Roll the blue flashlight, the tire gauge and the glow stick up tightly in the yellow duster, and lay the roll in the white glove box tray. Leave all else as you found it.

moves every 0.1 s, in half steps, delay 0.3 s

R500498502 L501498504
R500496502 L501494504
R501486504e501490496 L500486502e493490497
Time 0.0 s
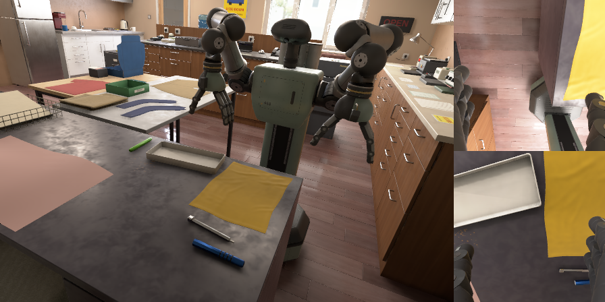C526 R492572465500600500588499453126t500425645i523574647m500574647r477574647e492500543 L586573411500600500411500546126t500576645i523426647m500426647r477426647e628503475

R499472504e499476496 L498472502e493476497
R499460504e501464496 L499460504e493466497
R500452502e505460495 L501452504e490460500
R500446502e509458494 L500446502e486456500
R500452502e505460493 L500450502e489460498
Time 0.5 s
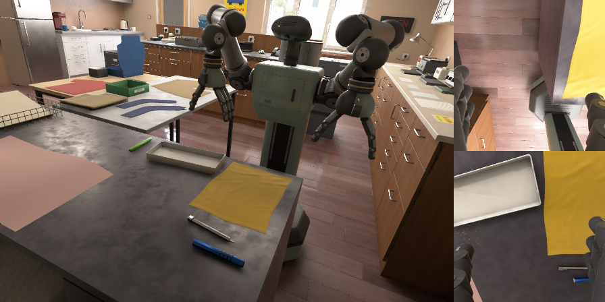C526 R492568465500600500588499453126t500425645i523574647m500574647r477574647e493497543 L586569411500600500411500546126t500576645i523426647m500426647r477426647e627500475

R501454504e503460493 L500454502e491460497
R501456504e501460496 L501456504e493460497
R498458502e501462496 L499456504e493460497
R499458504e501462494 L499458504e493462497
R501458504e501462494 L500458502e493462497
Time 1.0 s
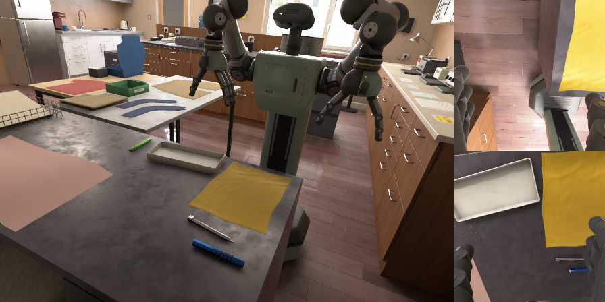C526 R492554465500600500588499453126t500425645i523574647m500574647r477574647e494485543 L586555411500600500411500546126t500576645i523426647m500426647r477426647e627488475

R500456502e503462495 L500456502e493462497
R500456502e503460495 L501454504e491460497
R501458504e501462496 L501458504e493462497
R501460504e501462494 L501460504e493462497
R499460504e501462494 L501460504e495462497
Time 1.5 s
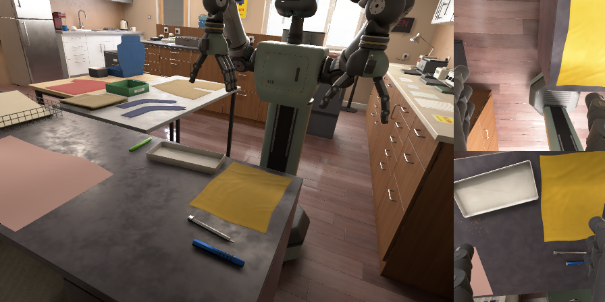C526 R492543465500600500588499453126t500425645i523574647m500574647r477574647e494473543 L586544411500600500411500546126t500576645i523426647m500426647r477426647e627477476

R499466504e497466494 L498464502e497464494
R500476502e493472493 L498474502e501472492
R500488502
hold
hold
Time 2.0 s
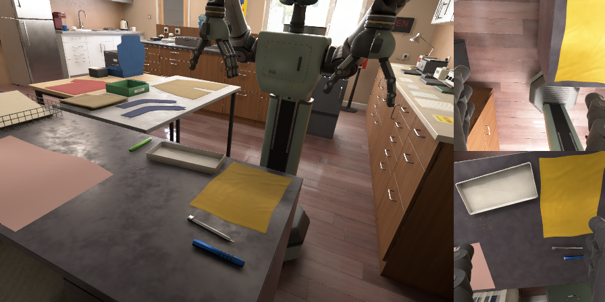C526 R492533465500600500588499453126t500425645i523574647m500574647r477574647e493462543 L586534411500600500411500546126t500576645i523426647m500426647r477426647e627466475

hold
hold
hold
B501501494
B502504484
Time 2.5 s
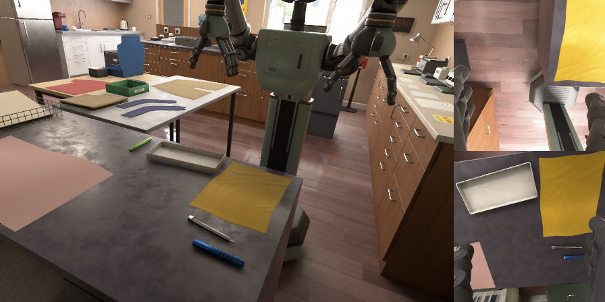C526 R492532465500600500588499453126t500425645i523574647m500574647r477574647e492460543 L586533411500600500411500546126t500576645i523426647m500426647r477426647e628464475

B504507472
B506510460
B508513449
B509515440
B510516433
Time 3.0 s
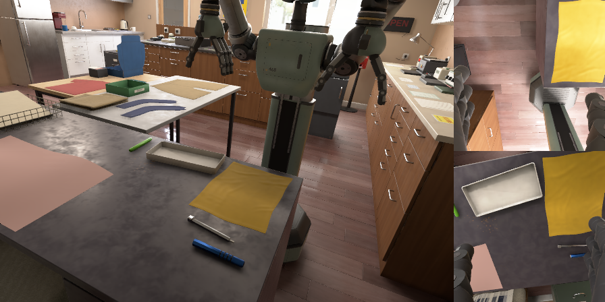C526 R486532469500600500586500448126t500425645i523574647m500574647r477574647e492460545 L578533410500600500414499551126t500576645i523426647m500426647r477426647e624464472

B511517428
B512518424
B512518424
B512518425
B511517427
